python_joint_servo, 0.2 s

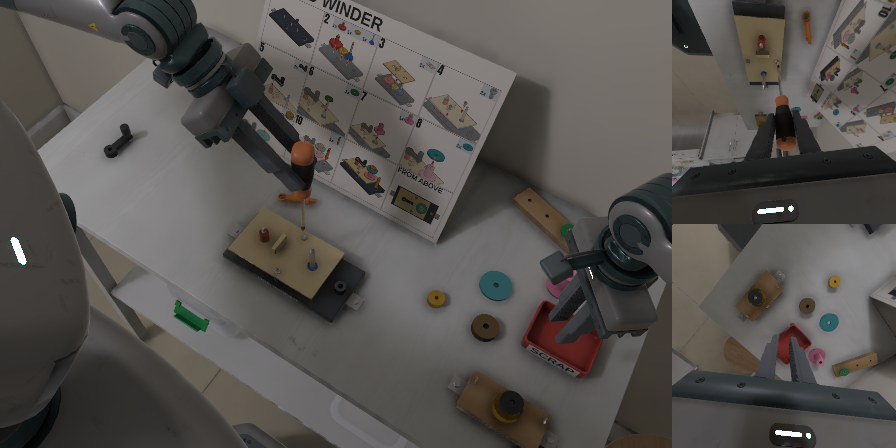R joints 90 59 -93 122 -92 87 115, 506 -304 129, 0 0 -100, 78 62 0, 20. L joints 88 57 -88 136 -92 51 2, 470 91 208, 14 -63 -76, 98 22 0, 33. Torso joints 674. Base. Camera 79 -203 850, 46 27 -85, 55 -84 3
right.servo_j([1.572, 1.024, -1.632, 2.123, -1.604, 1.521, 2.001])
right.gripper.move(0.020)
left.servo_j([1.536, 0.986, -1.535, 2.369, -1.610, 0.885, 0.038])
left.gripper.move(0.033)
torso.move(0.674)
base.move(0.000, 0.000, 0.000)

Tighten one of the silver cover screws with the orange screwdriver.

right.servo_j([1.569, 1.024, -1.633, 2.124, -1.607, 1.518, 2.001])
left.servo_j([1.506, 0.988, -1.530, 2.362, -1.603, 0.860, -0.012])
left.gripper.move(0.023)
torso.move(0.676)
